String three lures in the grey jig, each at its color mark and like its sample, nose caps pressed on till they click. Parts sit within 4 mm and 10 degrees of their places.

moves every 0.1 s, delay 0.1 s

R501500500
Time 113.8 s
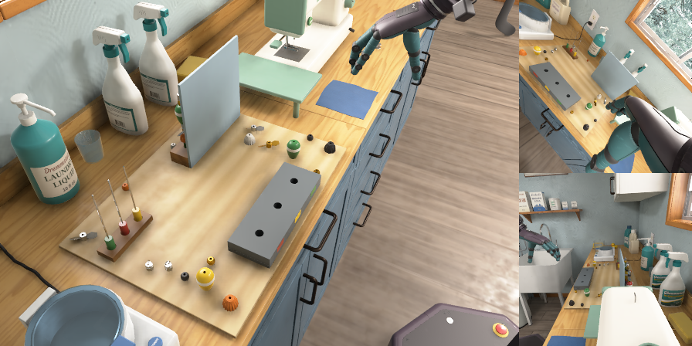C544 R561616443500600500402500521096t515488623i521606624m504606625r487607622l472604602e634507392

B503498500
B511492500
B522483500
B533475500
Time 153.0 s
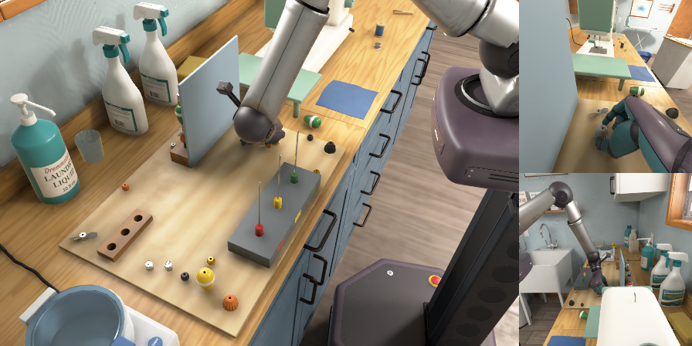C544 R494674462463586534567500574011t515529625i515566626m506544574r490541566l479539559e532553438

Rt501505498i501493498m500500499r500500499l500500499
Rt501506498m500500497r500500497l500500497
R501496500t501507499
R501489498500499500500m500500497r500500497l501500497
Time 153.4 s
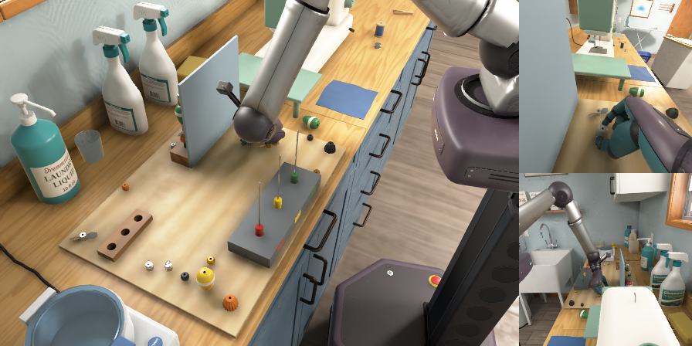C544 R494674462463586534567500574010t515529624i515564625m506544573r490541564l479539557e532553438

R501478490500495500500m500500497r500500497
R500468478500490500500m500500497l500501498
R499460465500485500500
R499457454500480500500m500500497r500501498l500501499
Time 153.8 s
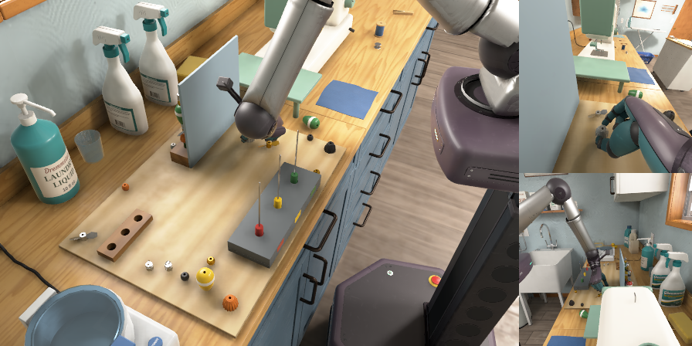C544 R494666457460587531561500579010t515529625i515564626m507544569r490541560l479540554e536546436

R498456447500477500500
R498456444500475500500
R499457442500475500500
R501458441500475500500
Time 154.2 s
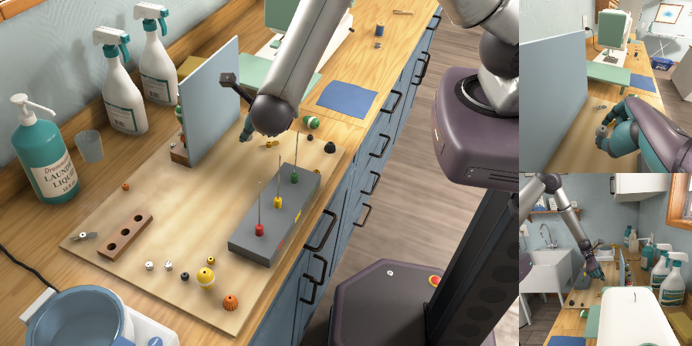C544 R493655442455587522543500590010t515529625i515564626m507544567r490541559l479541554e543535430

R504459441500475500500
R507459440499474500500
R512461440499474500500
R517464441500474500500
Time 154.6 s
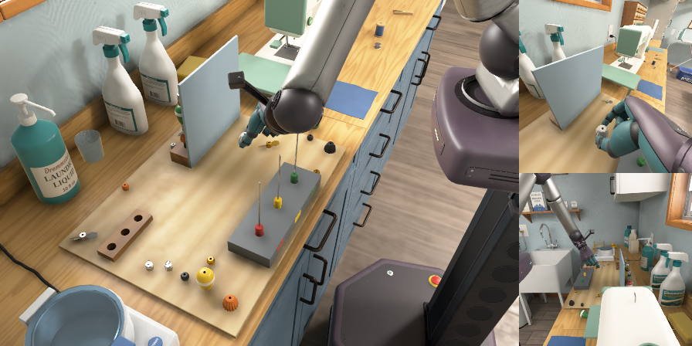C544 R494641421451587507514500599010t515529625i515564626m507544567r490541559l479541554e553526425

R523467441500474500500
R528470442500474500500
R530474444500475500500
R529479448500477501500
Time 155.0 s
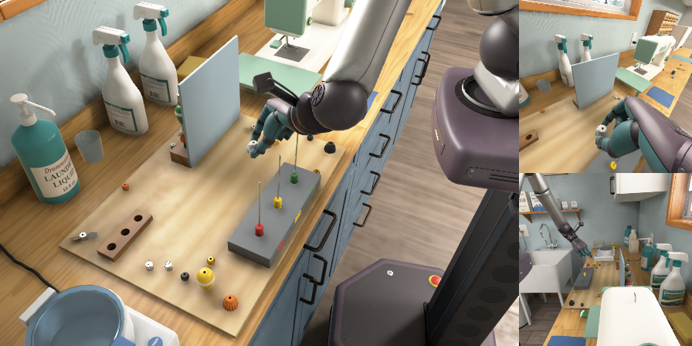C544 R501632403451587494487500599010t515529625i515564626m507544567r490541559l479541554e563518422

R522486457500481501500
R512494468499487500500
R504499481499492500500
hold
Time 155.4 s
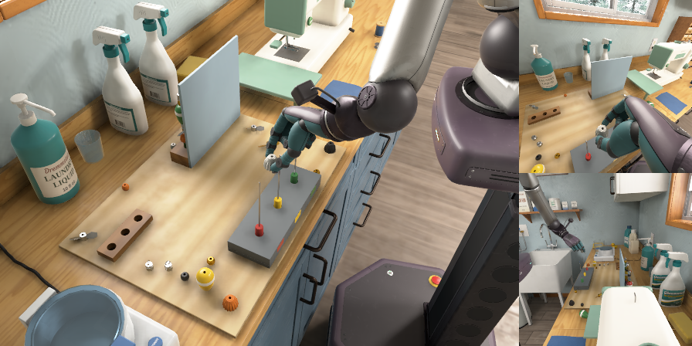C544 R506628392452587486472500596010t515529625i515564626m507544567r490541559l479541554e567516420

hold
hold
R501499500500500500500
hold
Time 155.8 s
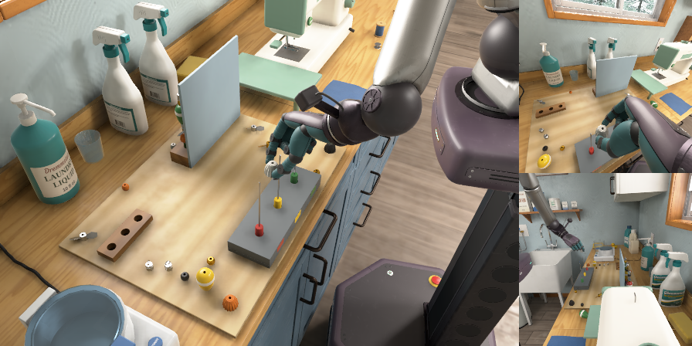C544 R506629390452587484470500595010t515529625i515564626m507544567r490541559l479541554e567517420

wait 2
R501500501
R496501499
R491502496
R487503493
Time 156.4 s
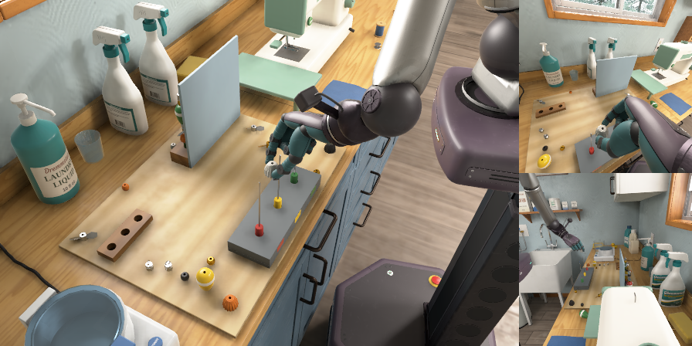C544 R505629390452587484470500595010t515529625i515564626m507544567r490541559l479541554e566517420

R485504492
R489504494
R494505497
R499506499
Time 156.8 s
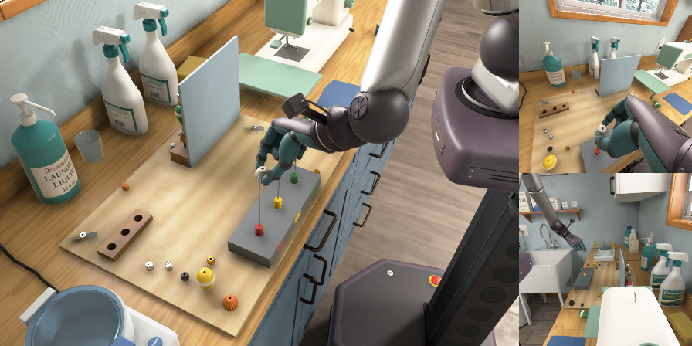C544 R501631387453587485470500595010t515529625i515564626m507544567r490541559l479541554e562519418

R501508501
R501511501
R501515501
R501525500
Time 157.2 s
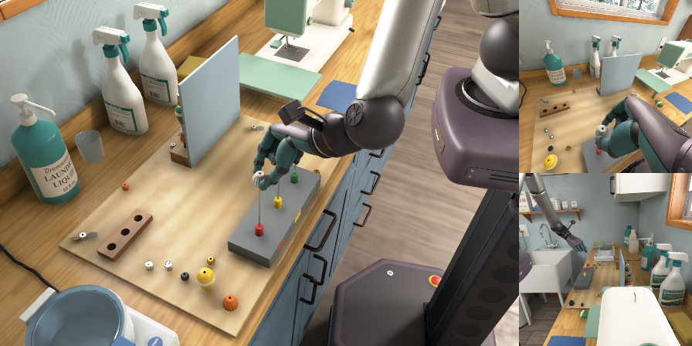C544 R500634387452587485470500595010t515529625i515564626m507544567r490541559l479541554e560521417

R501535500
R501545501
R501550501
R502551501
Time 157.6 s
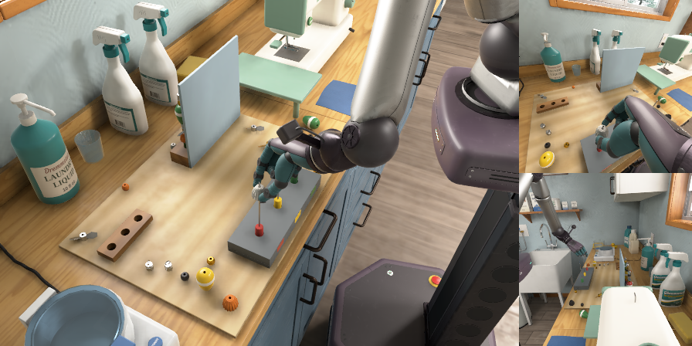C544 R500644387453587485470500595010t515529625i515564626m507544567r490541559l479541554e551528413

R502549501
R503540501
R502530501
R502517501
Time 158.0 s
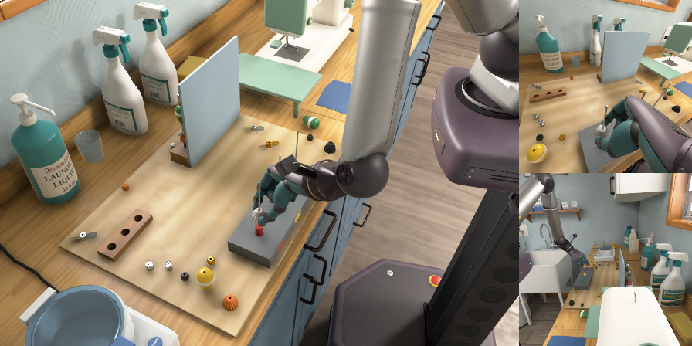C544 R500658387452587485470500595010t515529625i515564626m507544567r490541559l479541554e543538408

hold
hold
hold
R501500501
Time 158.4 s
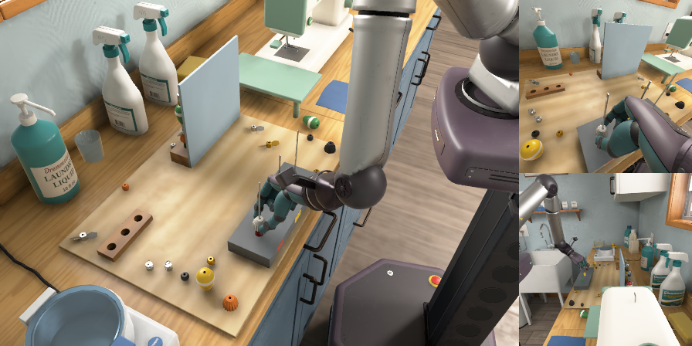C544 R500661387452587484470500595010t515529625i515564626m507544567r490541559l479541554e542540407

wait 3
Rt500503499i500497499
R502497501t499500500i500499500
R504492501501500500500t500498500i500502500
R507483501502499499500t500496500i500504500
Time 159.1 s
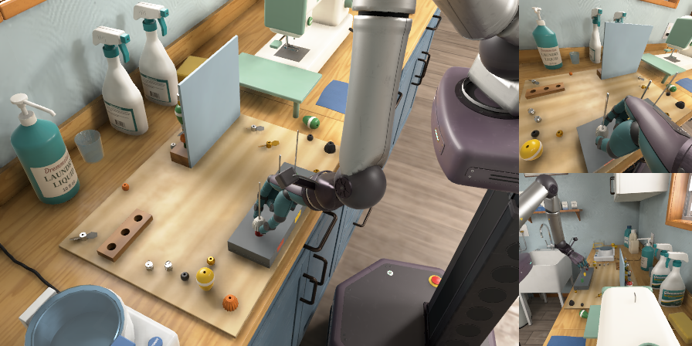C544 R501661387452587485470500595011t514528625i515565626m507544567r490541559l479541554e542539408

R513468499505497498500t501494500i500507500m500500502r500500502l500500501
R518453497509495496500i500505500m500500505r500498503l500498503
R520442495513493495500t501498500m500500505r500498503l500499504
R518436497516490494500m500500505r500499503l500499504
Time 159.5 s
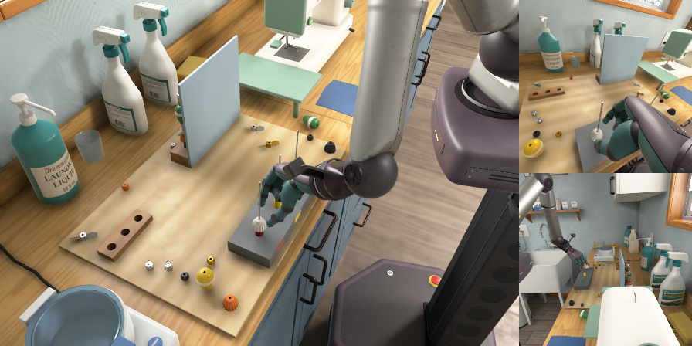C544 R505650386456589489466494594020t515522625i515571626m507544571r491540562l478539557e550531409

R507437507516486494500m500500502l500500502
R494441519514482495500m499500502r500500502l500500501
R480448533512479496500r500500502l501500501
R470455542509476498500
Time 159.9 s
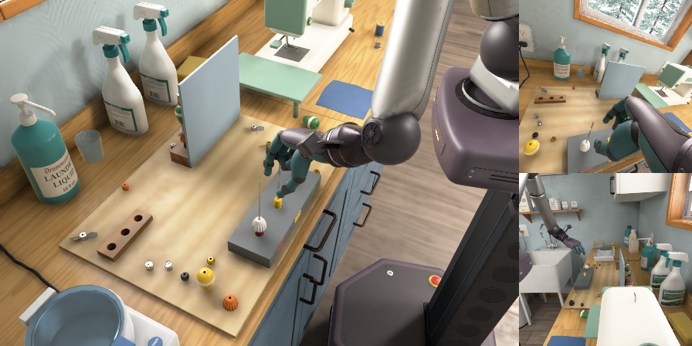C544 R505632390462592496450483585020t515523625i515571626m506544574r491540565l479539559e563519417

R463461549507475499500m500500501
R459466553505474499500
R456469556504473500500
R454472557503473500500
